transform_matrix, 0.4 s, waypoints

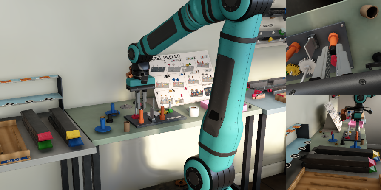R 415 180 85, -1 -1 -100, -25 97 0, 12. Camera -1042 405 568, 95 -15 -28, -16 -99 -1
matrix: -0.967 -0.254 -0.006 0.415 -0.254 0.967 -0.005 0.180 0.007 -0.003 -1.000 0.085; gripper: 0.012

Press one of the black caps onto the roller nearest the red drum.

matrix: -0.967 -0.254 -0.004 0.415 -0.254 0.967 -0.005 0.180 0.005 -0.004 -1.000 0.074; gripper: 0.000
